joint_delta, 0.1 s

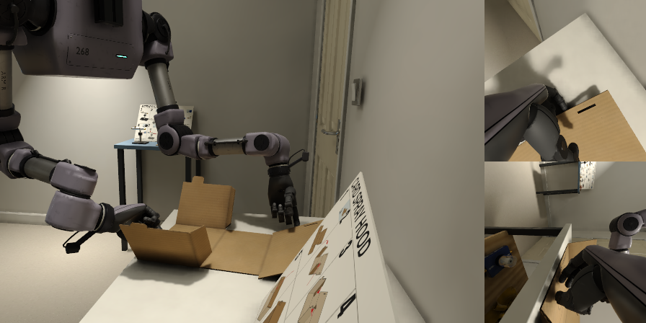R joints -28 -7 114 60 -74 -146, 291 -52 18, 69 40 -60, -42 90 12, 14, tips 15 32 124, 22 61 125, 5 61 125, -11 40 66, -27 38 60. L joints 13 -3 86 12 -80 109, 549 186 45, 41 -74 -53, 4 -57 82, 39, tips 15 -10 116, 24 -84 118, 5 -44 74, -11 -40 66, -27 -37 59. Torso joints 696. Base. Camera 825 -655 385, -45 87 -20, 89 46 3

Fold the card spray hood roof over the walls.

R503496489488504494501t500500500i500503501m500500500r500500500l500500500 L498477511474501481501t500500500i500500500m500500500r500500501l500500500 B500500500
